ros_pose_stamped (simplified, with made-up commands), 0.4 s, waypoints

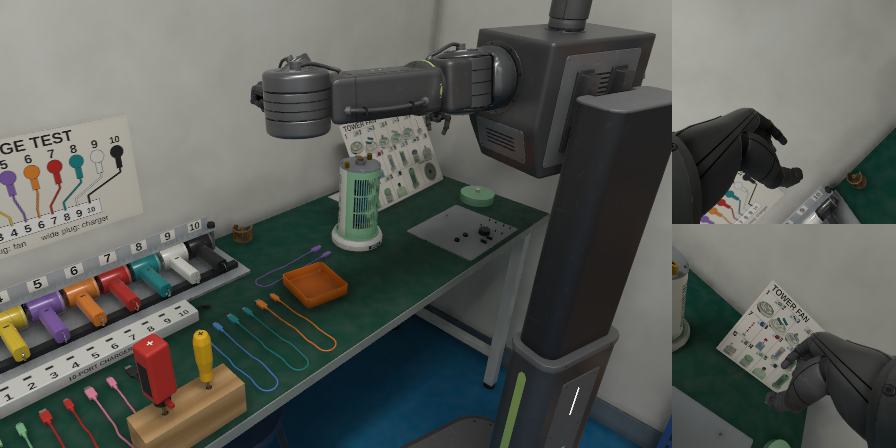R 564 -182 1092, 0 1 -100, 96 27 1, 24, tips 12 14 105, 12 65 106, 6 37 62, -8 34 55, -18 32 50. L 487 386 1230, 42 4 -91, -90 -8 -42, 23, tips 13 -15 104, 13 -64 105, 6 -37 62, -8 -33 55, -18 -33 50. Base. Camera -588 836 1582, 76 -45 -48, -50 -87 2
right_pose: {position: {x: 0.5636, y: -0.1817, z: 1.0919}, orientation: {x: -0.604, y: -0.797, z: -0.004, w: 0.000}}
right_gripper: {position: 0.0239}
right_thumb: {thumb_x: 0.0124, thumb_y: 0.0143, thumb_z: 0.1046}
right_index: {index_x: 0.0121, index_y: 0.0645, index_z: 0.1056}
right_middle: {middle_x: 0.0056, middle_y: 0.0370, middle_z: 0.0621}
right_ring: {ring_x: -0.0082, ring_y: 0.0337, ring_z: 0.0554}
right_little: {little_x: -0.0181, little_y: 0.0323, little_z: 0.0496}
left_pose: {position: {x: 0.4870, y: 0.3858, z: 1.2297}, orientation: {x: -0.719, y: 0.660, z: -0.145, w: 0.161}}
left_gripper: {position: 0.0231}
left_thumb: {thumb_x: 0.0125, thumb_y: -0.0146, thumb_z: 0.1044}
left_index: {index_x: 0.0126, index_y: -0.0639, index_z: 0.1052}
left_middle: {middle_x: 0.0056, middle_y: -0.0366, middle_z: 0.0621}
left_ring: {ring_x: -0.0084, ring_y: -0.0335, ring_z: 0.0553}
left_little: {little_x: -0.0179, little_y: -0.0326, little_z: 0.0498}
base: {forward: 0.0000, left: 0.0000, turn_left: 0.000}

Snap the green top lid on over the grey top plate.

right_pose: {position: {x: 0.5706, y: -0.2880, z: 1.0482}, orientation: {x: -0.693, y: -0.721, z: -0.002, w: 0.001}}
right_thumb: {thumb_x: 0.0125, thumb_y: 0.0142, thumb_z: 0.1046}
right_index: {index_x: 0.0122, index_y: 0.0640, index_z: 0.1056}
right_middle: {middle_x: 0.0056, middle_y: 0.0371, middle_z: 0.0615}
right_ring: {ring_x: -0.0083, ring_y: 0.0337, ring_z: 0.0555}
right_little: {little_x: -0.0179, little_y: 0.0324, little_z: 0.0497}
left_pose: {position: {x: 0.4870, y: 0.3857, z: 1.2297}, orientation: {x: -0.719, y: 0.660, z: -0.145, w: 0.161}}
left_gripper: {position: 0.0234}
left_thumb: {thumb_x: 0.0124, thumb_y: -0.0147, thumb_z: 0.1044}
left_index: {index_x: 0.0126, index_y: -0.0644, index_z: 0.1050}
left_middle: {middle_x: 0.0056, middle_y: -0.0369, middle_z: 0.0618}
left_ring: {ring_x: -0.0084, ring_y: -0.0334, ring_z: 0.0553}
left_little: {little_x: -0.0174, little_y: -0.0324, little_z: 0.0493}
